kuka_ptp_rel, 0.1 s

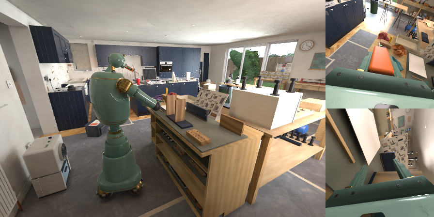R joints 55 23 -89 104 20 -124 51, 533 -118 958, 92 -31 -26, 24 -8 97, 75. L joints 54 79 3 108 109 -102 47, 468 491 1357, 87 0 -49, -2 -100 -2, 42. Torso joints 365. Base. Camera -426 -1279 1431, 61 73 -32, 77 -64 -1

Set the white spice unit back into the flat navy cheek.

R: PTP_REL {A1 0.39, A2 -0.03, A3 -0.50, A4 -1.20, A5 -0.44, A6 1.42, A7 0.02}
L: PTP_REL {A1 -0.08, A2 0.01, A3 0.08, A4 0.00, A5 0.01, A6 0.00, A7 -0.01}
L: GRIP(31.8)
